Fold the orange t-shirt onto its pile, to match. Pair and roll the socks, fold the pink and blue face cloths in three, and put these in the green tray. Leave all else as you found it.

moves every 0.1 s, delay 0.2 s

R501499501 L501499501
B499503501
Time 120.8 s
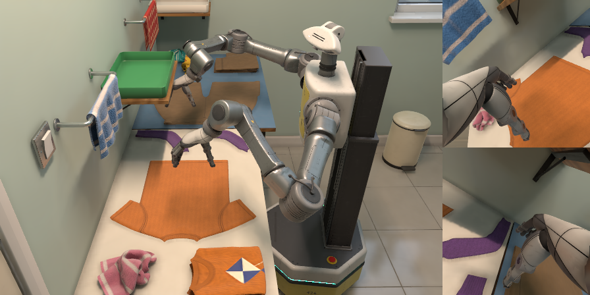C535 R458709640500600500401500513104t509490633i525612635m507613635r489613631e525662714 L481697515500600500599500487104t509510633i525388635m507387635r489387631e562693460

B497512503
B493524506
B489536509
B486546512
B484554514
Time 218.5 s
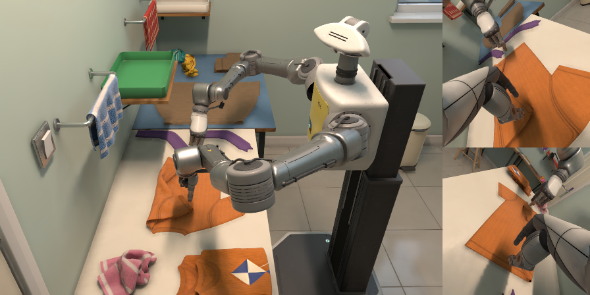C535 R480729580483599501496500400014t515529634i517572635m507547580r489543571e542673673 L476728508494599490508491401016t515472634i517427635m507453580r489457572e521642418

R501500499e500494497 Le496495503
Re500493496 L501500500e496494503
Re501493496 Le496494503
Re501491496 Le496493504
Re501491496 Le497493504
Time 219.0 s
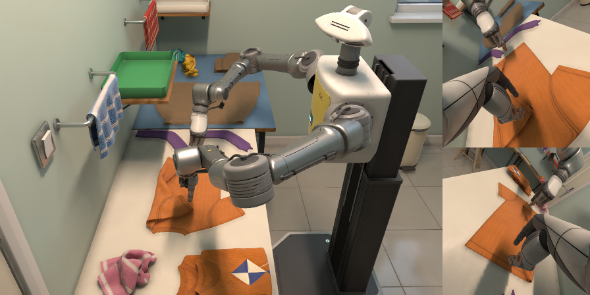C535 R480729580483599501496500400014t515529634i517572635m507547580r489543571e542670672 L476728508494599490508491401016t515472634i517427635m507453580r489457572e519639419

Re500492496 Le497494504
Re500492496 Le497494504
Re501492496 Le497494504
Re501491495 L501498500e498494504
Re500492496 Le498495504
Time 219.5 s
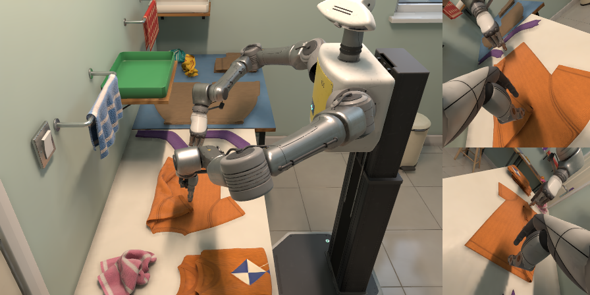C535 R480729580484599501496500400014t515529634i517572635m507547580r489543571e543665671 L476728508494599490508491401016t515472634i517427635m507453580r489457572e518635420

R501498500e500494497 Le498496503
Re500496497 Le498497503
L501498500
Re499497498 L501498500e499498502
Le498499503
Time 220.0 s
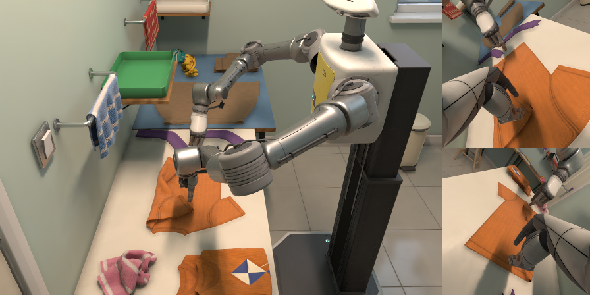C535 R480729580483599501496500400014t515529634i517572635m507547580r489543571e544661669 L476728508494599490508491401016t515472634i517427635m507453580r489457572e518633421

hold
hold
hold
R508501500500500504500 L514500499501499504500
R515504499500500507500 L528502498502498508500
R519505499500500509500 L537503497502498509500
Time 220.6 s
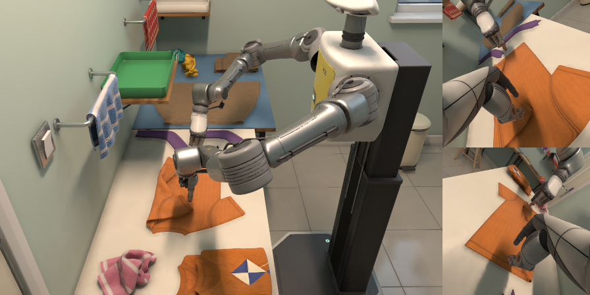C535 R480729580483599501496500400014t515529634i517572635m507547580r489543571e544661669 L476728508494599490508491401016t515472634i517427635m507453580r489457572e517632422

R518504498501500509500 L536502497502497509500t500499500
R518506499501500509500 L535503498503497509500t500496500i500502500m500500499r500500499
R517507499500500509500 L534504499503498509500t501492499i501506499m500500497r500500497
R517506500500500509500 L534504498502498509500t500499500i500499500m499500500r500499500
R517505499500499509500 L534504498502497509500t499502500i499499500m500500501r500500501
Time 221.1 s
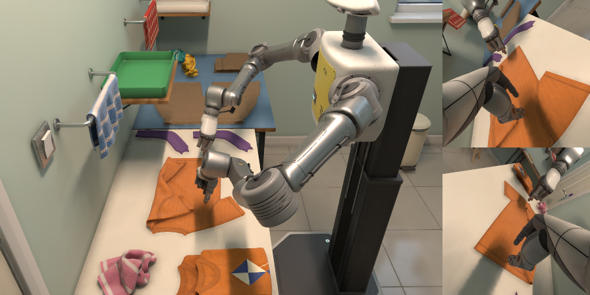C535 R487732580469595502496500400015t515529634i517572635m507547580r489543571e554667672 L491729507480598493514496401015t515471634i517427635m507453580r489457571e532647409

R517506499500499509500 L533507499500496509500i499498501
R516507499501500510500t500501500 L531509500499496510500
R516507499501500511500i499500500 L529510501498496510500t500498500i500501500
R516507500500500512500 L529511501498495509500t500499500
R516507500500500512500 L528511501498495509500t500500501
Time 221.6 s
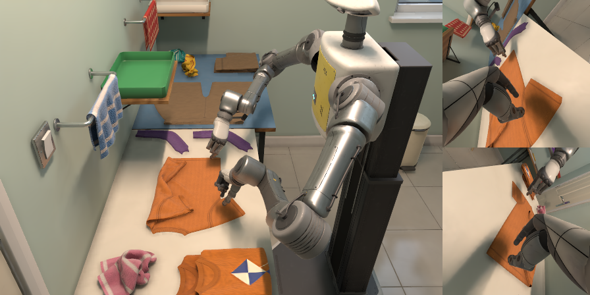C535 R495735579454589502496500400014t515529634i517572635m507547580r489543571e567676673 L507732506464593493520500402014t515471634i516427636m507453580r489457571e550665403

R515508500501500511500 L527510501498496509500t500501500
R511510500501500509500 L520512501498497508500
R507511500500501506500 L512514501498499506500
R504507500 L505510500
R502502499500500501500
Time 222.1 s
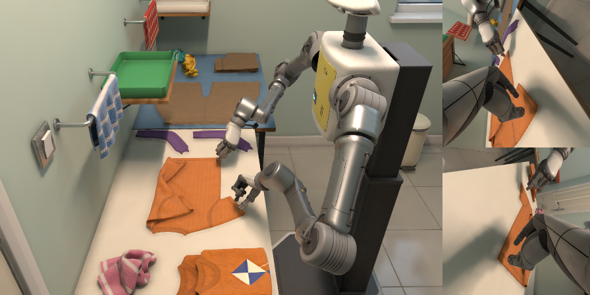C535 R502739579438578502496500400014t515530634i516572635m507547580r489543571e584687671 L520737506451586487527501404013t515470634i517428635m507453580r489457571e567681404

hold
hold
hold
L501500500
L500502500
L500504500
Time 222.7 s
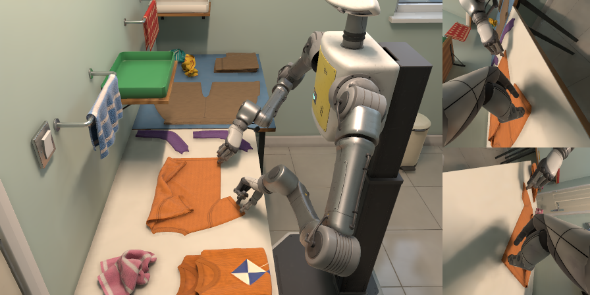C535 R503741579436577503496500400014t515530634i516572635m507547580r489543571e588689670 L521740506449585486527500404014t515470634i517428635m507453580r489457571e569683405

L499505500
L499506500
L499506500
L500504499
hold
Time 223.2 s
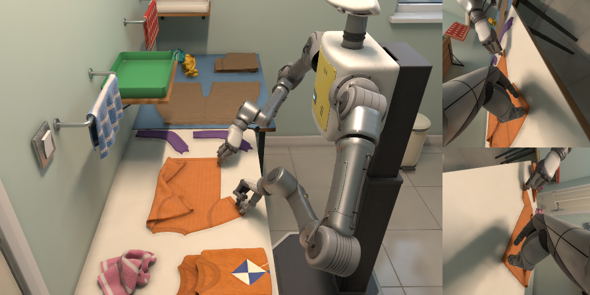C535 R503741579436577503496500400014t515530634i516572635m507547580r489543571e588689670 L520742506449585486527500404014t515470634i517428635m507453580r489457571e570684405

hold
L501501500
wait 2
L501502499
Lt500498500i500502500
Lt500495499i500503499r500500499
L501501500t501490498i502509498m500500497r500500497
Lt501485496i502513496
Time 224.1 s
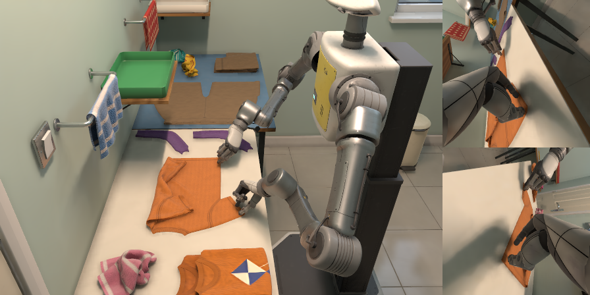C535 R503741579436577503496500400014t515530634i516572635m507547580r489543571e588689670 L520743506449585486527501404013t515470634i516429635m507453580r489457571e570685406

L501501500t501488496i502511497m500500496r500500497
Lt500492498m500500497r500500497
L501501500t499496499m500500497r500500497
Lt499496499i500504499m500500497r500500497
Lt499496499m500500497r500499497
Lt499496499m500500497r500499497
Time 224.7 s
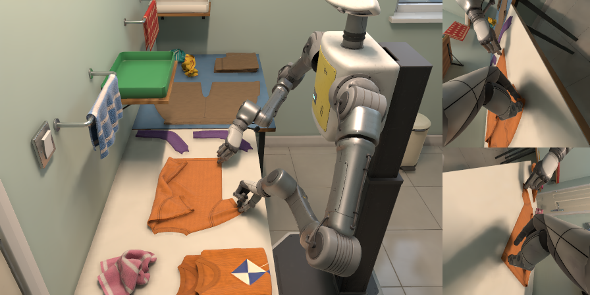C535 R503741579436577503496500400014t515530634i516572635m507547580r489543571e588689670 L520744506449585486527500404000t517457631i518440632m507453575r489457566e570685406

L501502499t500495499i501505499m500500497r500499497
Lt500495499m500500497
L501501499t500495499m500500497r500499498
Lt500494498i501506498m500499498
Lt500494498m500499498r500498499
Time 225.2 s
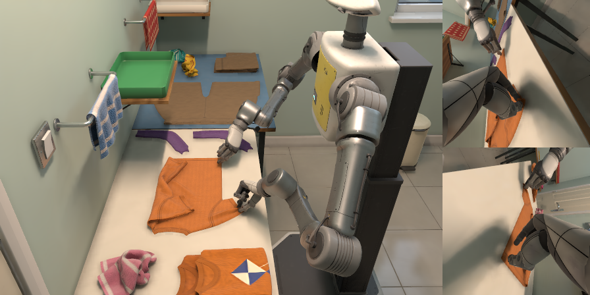C535 R503741579436577503496500400014t515530634i516572635m507547580r489543571e588689670 L520743506449585486527500404000t518457632i518440633m507452570r489455562e570685406

Lt500494498
Lt500494498
L501502500t500494498
Lt500494498
Lt500494498
Lt500494498
Lt500494498
Lt500494498
Lt500494498
Lt500494498
R501502500 Lt500494498
R501505500 Lt500494498
R501508500 Lt500494498
R501509500 Lt500494498
R501507499 Lt500494498
